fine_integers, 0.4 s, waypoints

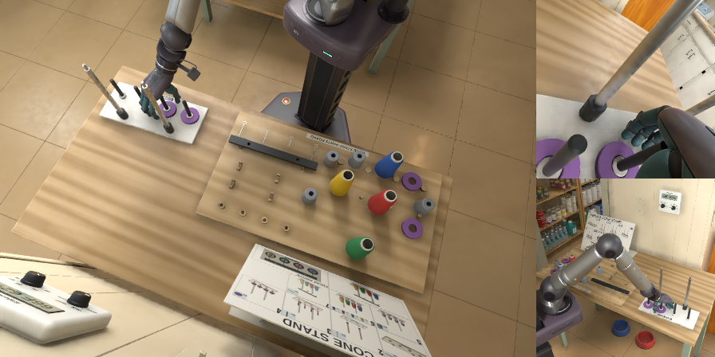R 555 -219 31, 2 0 -100, 99 -13 2, 68, tips 15 5 124, 22 88 125, 4 88 125, -12 88 122, -28 93 108. Base. Camera 764 361 871, -27 -20 -94, -65 76 2
55494,-21898,3085,23523,20705,220,6814,1467,482,12439,2161,8810,12541,364,8781,12499,-1240,8827,12156,-2771,9335,10769,0,0,0

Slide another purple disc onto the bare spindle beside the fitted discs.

54533,-20818,10131,23154,21142,211,6856,1471,387,12437,2061,8809,12541,368,8814,12500,-1234,8844,12142,-2762,9144,10874,-7,10,3
